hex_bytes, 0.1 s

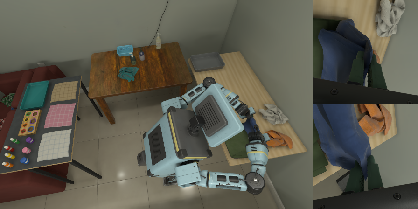R 762 1206 447, 68 72 12, 72 -69 10, 8. L 729 1205 664, 68 72 13, 72 -69 11, 8. Base. Camera 2207, -3 83 55, 100 4 0

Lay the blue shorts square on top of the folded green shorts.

7FF7C17D97E3806805EFD8027BD7DD7F58007FFF0F800800800
